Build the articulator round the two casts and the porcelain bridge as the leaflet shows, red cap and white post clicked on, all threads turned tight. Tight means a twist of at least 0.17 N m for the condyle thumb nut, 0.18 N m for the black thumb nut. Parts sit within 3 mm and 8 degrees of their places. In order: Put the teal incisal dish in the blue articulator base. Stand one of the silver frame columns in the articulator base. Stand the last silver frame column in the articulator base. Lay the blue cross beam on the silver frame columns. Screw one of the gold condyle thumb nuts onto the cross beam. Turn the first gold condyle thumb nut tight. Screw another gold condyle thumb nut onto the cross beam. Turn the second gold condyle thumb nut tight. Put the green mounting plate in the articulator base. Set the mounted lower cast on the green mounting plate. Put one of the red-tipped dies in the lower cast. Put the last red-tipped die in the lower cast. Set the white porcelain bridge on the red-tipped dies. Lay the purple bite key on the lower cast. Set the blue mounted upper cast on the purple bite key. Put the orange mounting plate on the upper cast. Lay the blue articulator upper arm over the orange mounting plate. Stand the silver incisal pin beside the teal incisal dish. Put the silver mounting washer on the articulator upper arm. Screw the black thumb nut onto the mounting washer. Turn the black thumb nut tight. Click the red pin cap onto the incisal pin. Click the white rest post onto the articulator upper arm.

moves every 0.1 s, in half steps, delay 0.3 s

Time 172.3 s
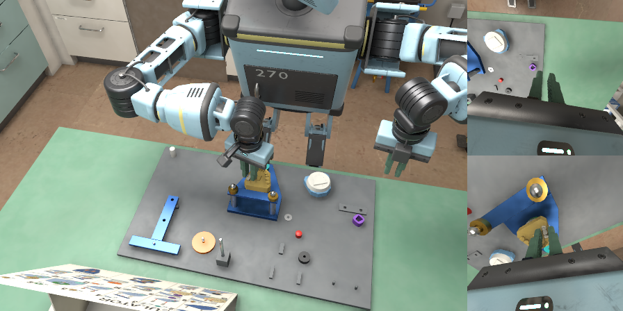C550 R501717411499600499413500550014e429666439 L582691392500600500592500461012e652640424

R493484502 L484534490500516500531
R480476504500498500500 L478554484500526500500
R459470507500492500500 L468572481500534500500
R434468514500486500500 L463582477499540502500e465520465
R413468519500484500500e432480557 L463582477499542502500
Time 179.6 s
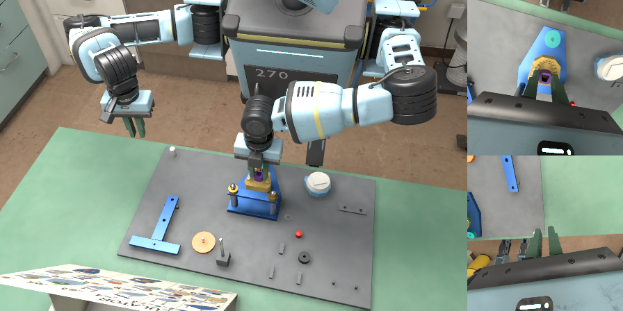C550 R431691427499600499400499507014e392659490 L507716411500600501597500477024e581641402

L499502502500502500500
hold
L500502500
hold
hold
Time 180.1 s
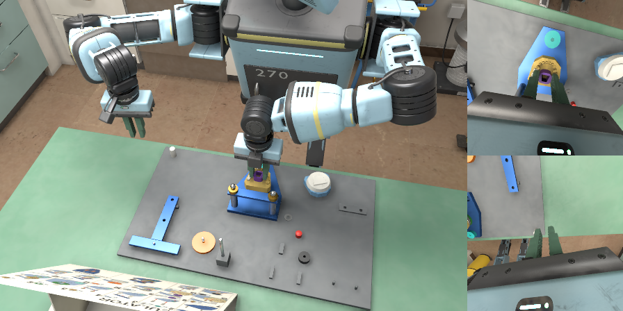C550 R431691427499600498400499507014e392659490 L507716412500600501597500475024e581642402

L500502500500500500510
L500502500500500500509
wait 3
L500496500
L500490500
L500482500
L504476499
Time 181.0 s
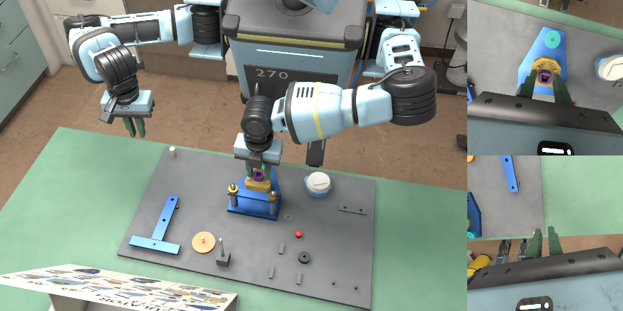C550 R431691427499600499400499507014e392659490 L507717412500600501597500475033e581642402

L519476500500494500500
L537480504500488500540
L564488505500480500540
L589496507500472500540
L603508508500466500535e595484505
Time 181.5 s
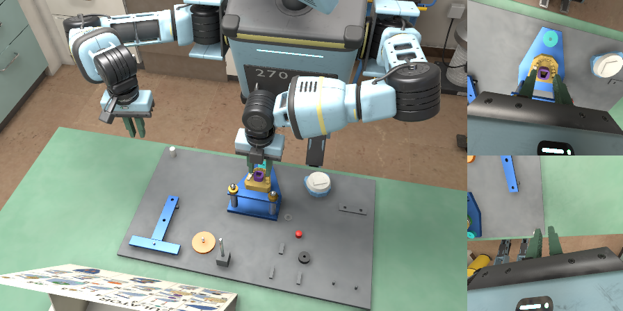C550 R431691427499600498400499507014e392659490 L508712412500600500597500477033e583639402

L606516506500466500500e598488510
L599526508501468498500
L586530508501472498500
L564526505501480498500
L541516503500488500500
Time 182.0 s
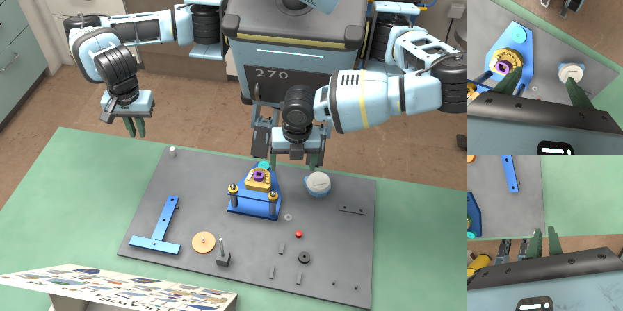C550 R431691427499600498400499507014e392659490 L531712413499600500600501503088e605635403

L518508502
hold
L498500499501500498500
hold
hold
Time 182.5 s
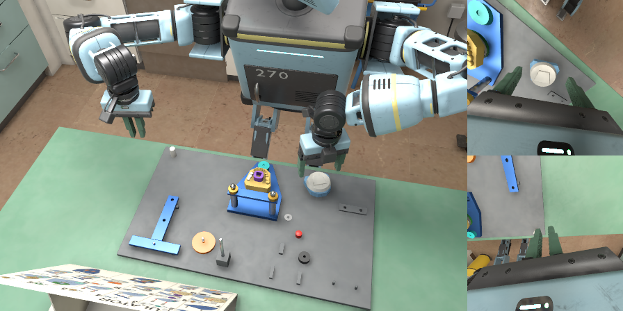C550 R431691427499600498400499507014e392659490 L546718414499600500598501519088e619638405

L500502500
L500512500
L499526497
L499542497
L498550499e485522489
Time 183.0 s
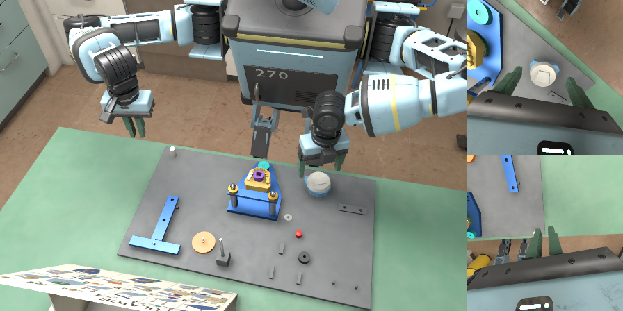C550 R431691427499600498400499507014e392659490 L546718414500600500598500519088e619638405

L500540500e486516491
L500524500
hold
hold
L500500500
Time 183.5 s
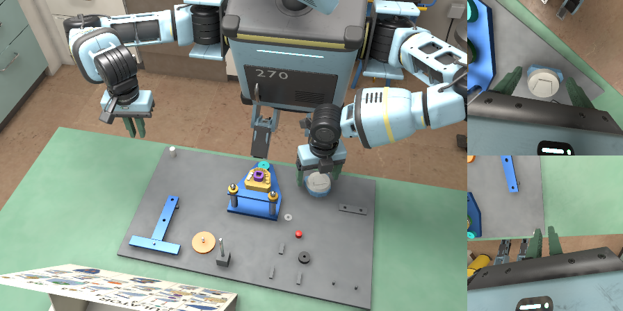C550 R431691427499600499400499507014e392659490 L546728414500600500598500519088e616642403

L500500500501500498476
hold
L500500500
hold
hold
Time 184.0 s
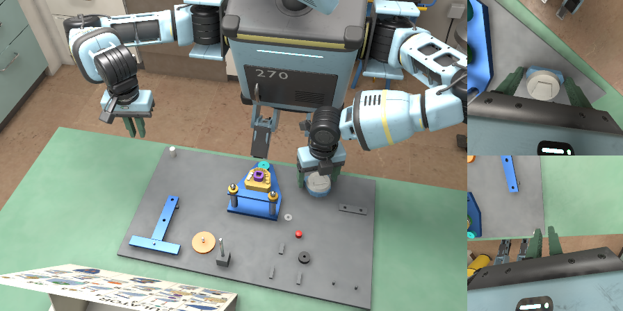C550 R431691427499600498400499507014e392659490 L546729414501600500598499519075e615643403

L500500500500500500493
L500500500500500500504
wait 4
L500498500
L500494500500502500500
L496488499499512502500
L491482497499524502500
L482476496500544500500
L476470496500562500500
L470468496500574500500
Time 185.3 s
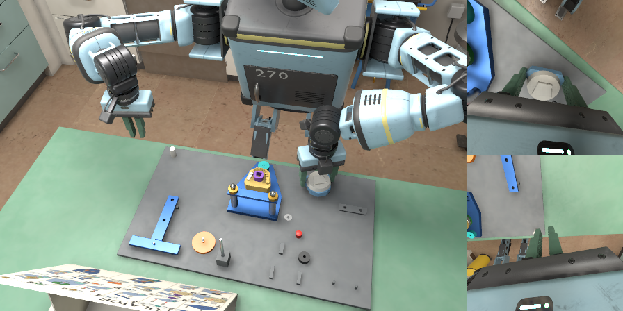C550 R431691427499600499400499507014e392659490 L546728414500600500599500515069e616643403

L470468496500580500500e477490499
L466466495500584500500e475490498
L466466495499584502500e479490499
L468472495499584502500
L468474494500584500500
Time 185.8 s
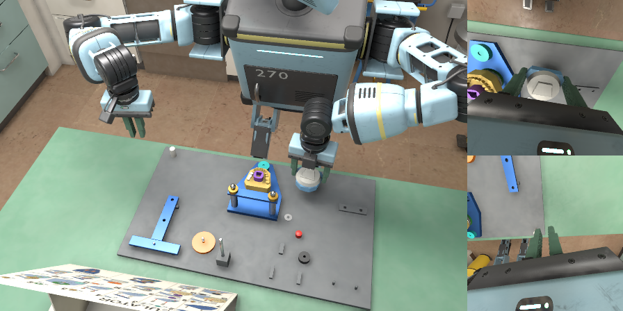C550 R431691427499600499400499507014e392659490 L539720413501600500591499459069e611641402

L466476495500584500500
L468482495500582500500
L468486495500584500500e474506495
L468490495499584502500e473504497
L466492495499584502500
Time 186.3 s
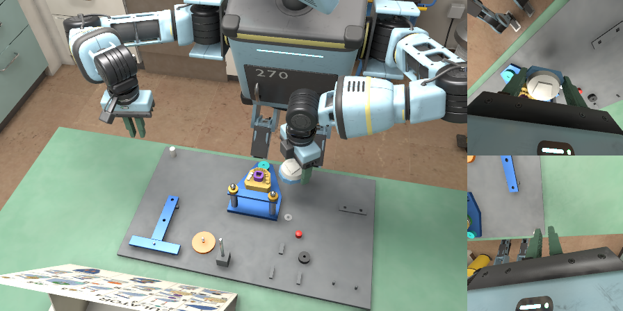C550 R431691427499600499400499507014e392659490 L530713412500600500535500406069e605641401

L468496494500584500500
L468498494500584500500
L468498495499584502500
L468500495499584502500
L468500495500584500500
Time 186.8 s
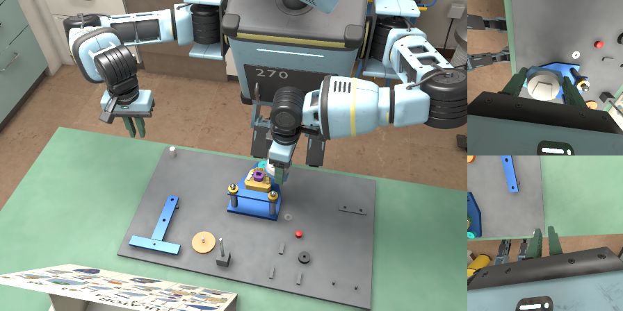C550 R431691427499600499400499507014e392659490 L521710410500600500459500409069e597643400

L466500495500584500500e468508500
L468500495499584502500
L470500494497578501500
L474500495498570499500
L480504497500552500500
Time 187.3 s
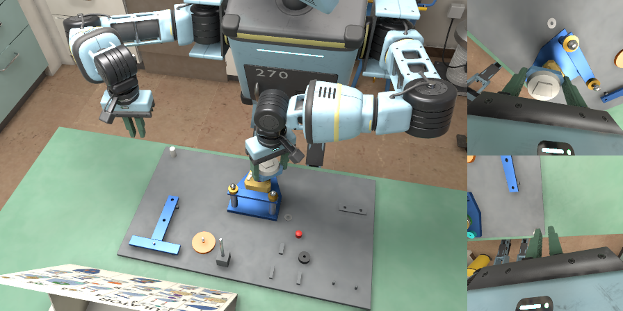C550 R431691427499600498400499507014e392659490 L513710409500600500407500464069e589648399

L485504499500534500500
L494502498500516500500
hold
hold
L500498500500500500500
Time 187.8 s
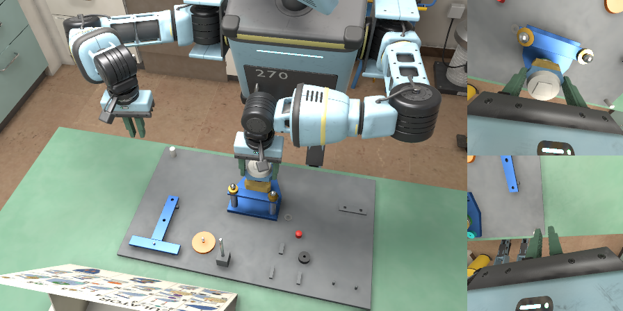C550 R431691427499600498400499507014e392659490 L506711408499600500402499519069e584651399

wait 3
L499502502
L499506504500502500500
L499508504
L499506502
L500506500
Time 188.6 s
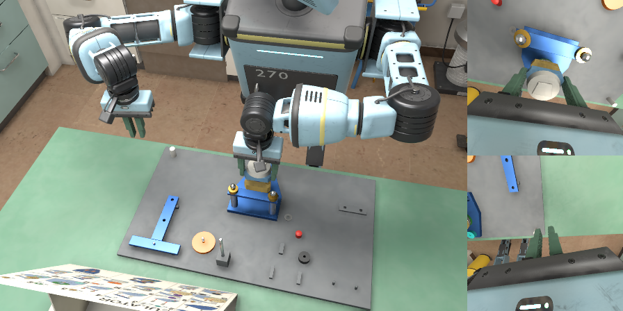C550 R431691427499600499400499507014e392659490 L506711408499600500402499522069e583651399

L500506500
L500504500
L499504502
L499504502
L500502500
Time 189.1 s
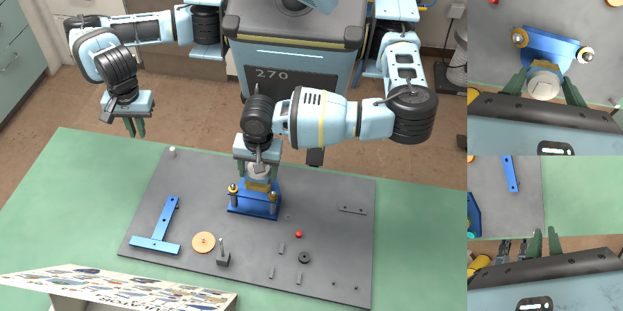C550 R431691427499600499400499507014e392659490 L506713408499600500403499522069e583652399

L500500500
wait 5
L500500500500500500510
L500500500500500500509
hold
hold
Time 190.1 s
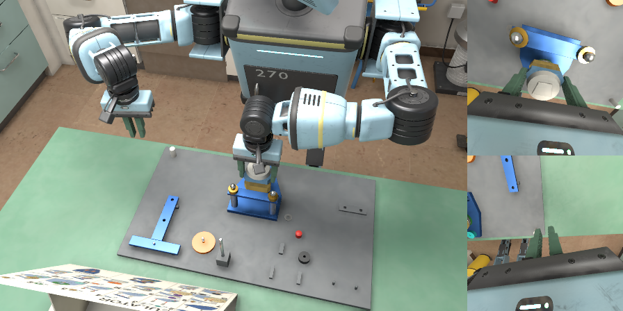C550 R431691427499600499400499507014e392659490 L506714408499600500403499522069e583653399

R503502497 L500498500
R508506488 L500492500
R520514473500498500540 L500480500
R533526452500498500540 L501464498
R547534436500498500540 L505456497
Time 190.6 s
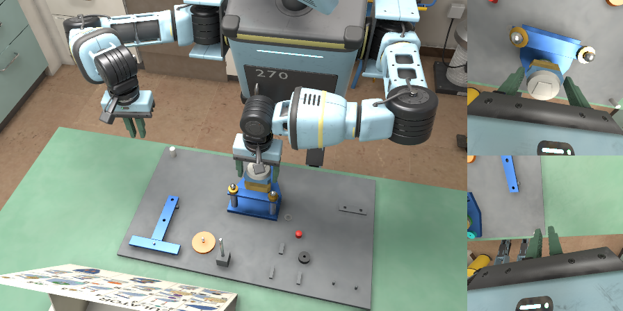C550 R432691427499600498400499507014e392659490 L506713408499600500403499522078e583653399

R555540424500496500540 L519456494
R557542420500496500528 L541462493
R559544419500496500500 L568470485
R562544417 L589476482
R562544417498496499500e555510424 L604482478e602492503
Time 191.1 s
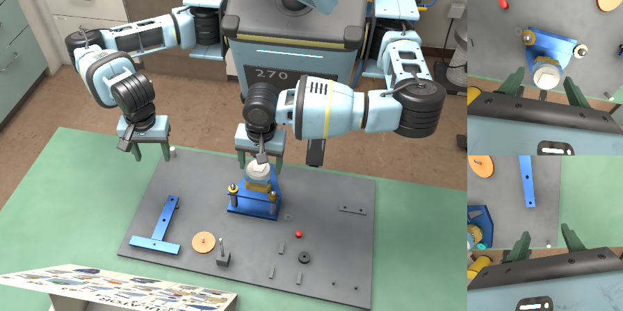C550 R443699411499600499400499504069e398661475 L509704408499600500403499523078e585648400

R559542419498496499500 L609484478e610496512
R558542416498496499500 L609486478e610502518
R557544418 L609486478501500498500e605504525
R555540424500496500500 L611484477e603506533
R548534434 L611484477e600506540
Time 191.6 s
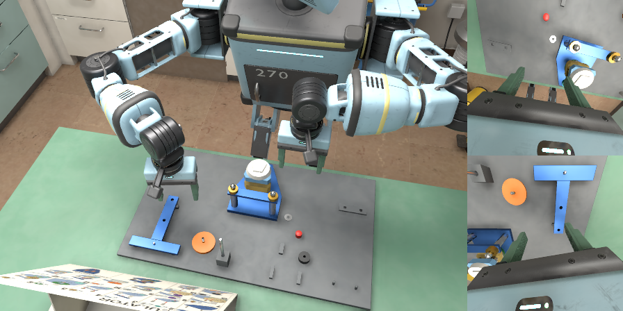C550 R459710389500600499400500501076e412664453 L534698402499600500403499523078e609646401

R533524454497498501500 L609486478
R518514472 L606484479501500498500
R506506487 L600484479
L589488482
L566492486
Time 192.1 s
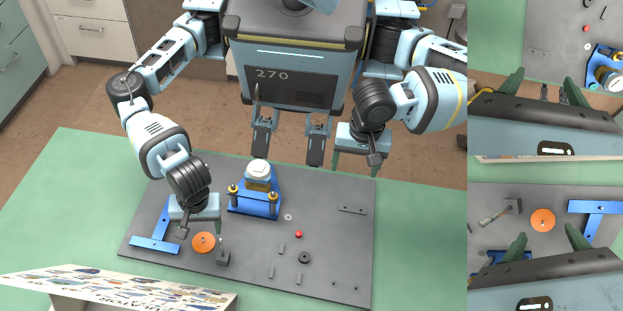C550 R471719372499600499400499498076e430668438 L564694396499600500403499523078e637648410

L537496491
R498500499 L516498495
hold
hold
hold
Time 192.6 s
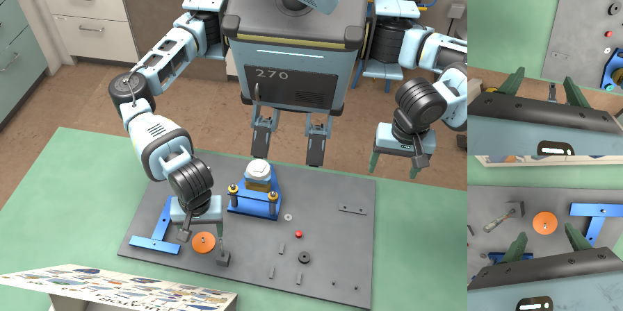C550 R472720371499600499400499498076e431669437 L582691392500600500403500523078e652652420

R500512500
R501524498
R501540498
R500546500
R500538500500498500500
R500522500
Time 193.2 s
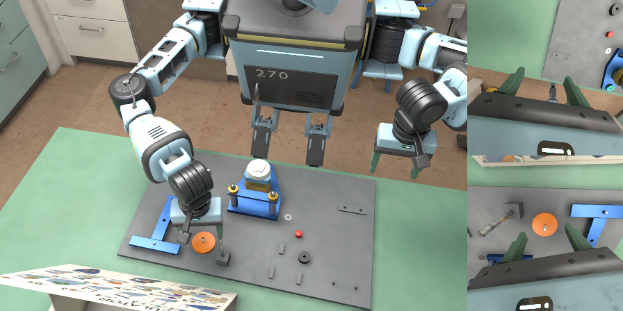C550 R471722371499600499400499498076e431670437 L582691392500600500403500523078e653652420

hold
hold
R500500500500500500476
hold
hold
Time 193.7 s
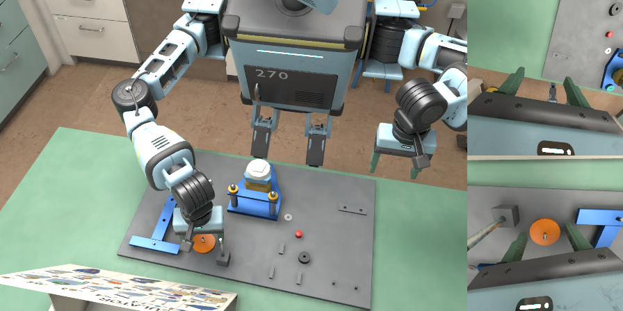C550 R471730371499600499400499497076e432674437 L582691392500600500403500523078e652652420

hold
hold
R500500500500500500494
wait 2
R500490500 L487500500501504504500e497492497
R500478500 L469500498502506511500
R503460503501500498500 L444502498505512523500
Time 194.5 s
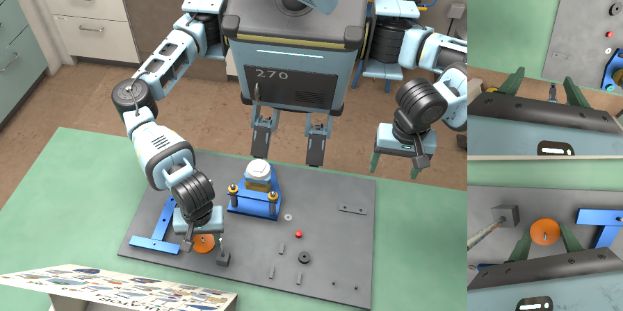C550 R471730371499600499400499497057e432674437 L582691392500600500403500523078e652652420

R508444509499498496500 L421504496506518534500
R517430518498492489500 L403504494505522542500
R528422529496486482500 L392502495504524546500e476518477
R537418540493482478500 L387502496503524547500
R545418549492478474500 L387500496500524549500
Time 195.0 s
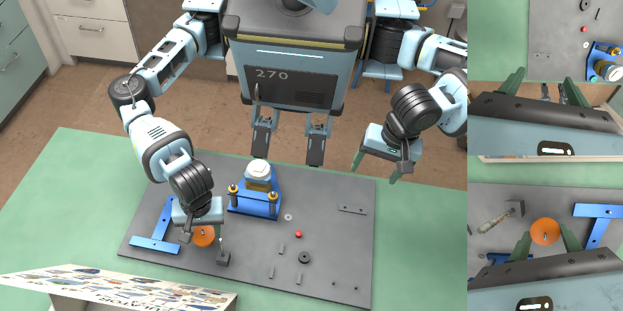C550 R473720372502600498400501496057e431670438 L568692392481598504408480533078e650653418

R549422555489476471500 L390502494498522550500
R553424556488476468500 L391498492495520551500
R555430561484474467500 L399498493495518547500e467542478
R560436567482472466500 L413498496495514540500e468538481
R563438570479472463500 L436498497496510530500e477532488
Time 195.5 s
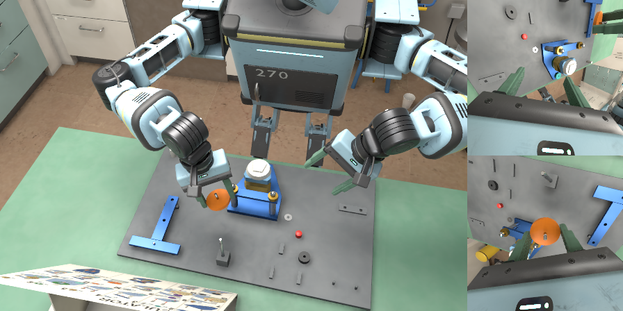C550 R484699385525596492406522476057e421665444 L538692390443581514434444551078e642660411

R564438568477474463500 L460498499497506520500
R557440562477476467500 L482496498498502512500
R552450558478478471500
R538462543482484477500
R523478525490492486500
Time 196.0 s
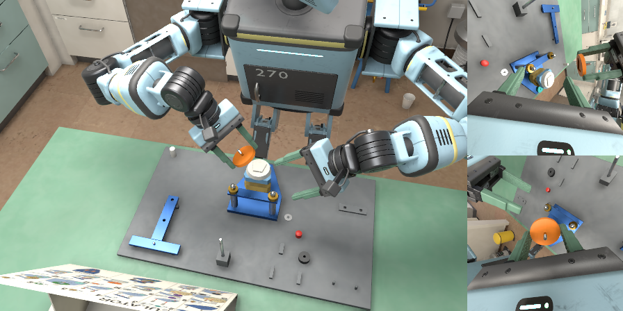C550 R500682402556582485425541448057e413668452 L520691389424562518457431558078e634669406

R511488512496496494500
hold
hold
hold
hold
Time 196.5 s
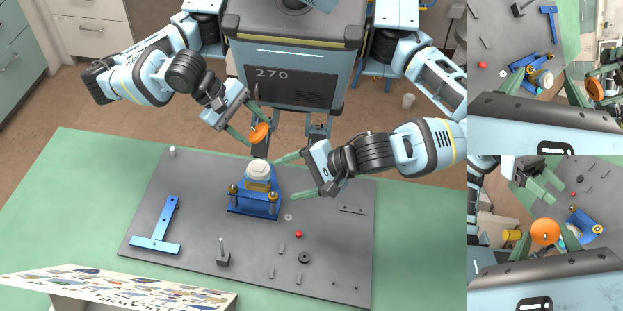C550 R507674411568571482437544436057e410670455 L520691389423561518458430558078e634670406

L513502500500498494500
R501502498500502500500 L529502501501496485500
R500506500508508501500 L554500502504492476500
R500514500518516504500e501484496 L577500503505488466500
R502524501530532510500e508474488 L594500504504484457500e535452520
R502534501541546516500 L606502506504480451500e534450524
R502538501549556519500 L610498506504478451500e531456525
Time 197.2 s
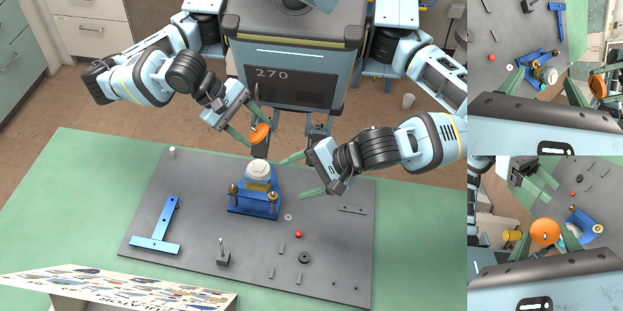C550 R507675411567572482436546439057e410670455 L527692389429569517450434556078e637667408

R500542500550562521500 L613500504502478450500e528464524
R498546499547566522500 L613500504500478451500e524470523
R499542502542570525500 L610496506497478453500e527470526
R499542502538574526500 L602496505494478456500
R499542502533574526500 L589496505495480460500
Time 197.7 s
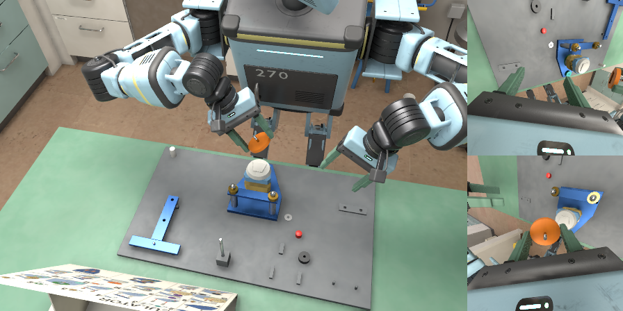C550 R508684411549586487413549492057e415663450 L554692391462592509418462542078e646656414

R499544502529574527500 L564498503497486472500
R500540500525576527500 L542498501498490482500
R499538502518574527500 L521500501499496489500
R499534502513566525500
R497524501508550520500
